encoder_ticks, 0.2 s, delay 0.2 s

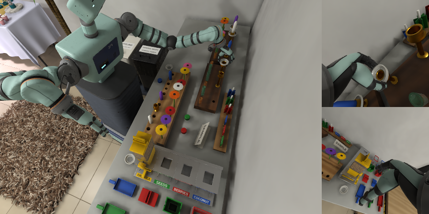R joints 44 127 -12 114 137 -75 51, 429 -366 392, -2 5 -100, 100 -2 -2, 81, tips 13 -10 103, 18 89 104, 3 90 105. L joints 52 36 12 73 52 -99 34, 655 434 130, 1 2 -100, -98 -19 -1, 49, tips 13 -7 104, 18 -69 106, 3 -69 105. Torso joints 192. Base. Camera 793 -448 898, -34 43 -84, 85 53 -7
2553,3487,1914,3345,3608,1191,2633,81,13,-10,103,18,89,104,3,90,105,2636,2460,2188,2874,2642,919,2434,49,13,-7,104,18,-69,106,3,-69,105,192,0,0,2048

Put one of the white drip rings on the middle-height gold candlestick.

2553,3487,1913,3345,3608,1191,2633,81,13,-10,103,18,89,104,3,90,105,2619,2454,2182,2866,2628,956,2420,34,14,-21,103,17,-61,105,4,-63,105,192,0,0,2048
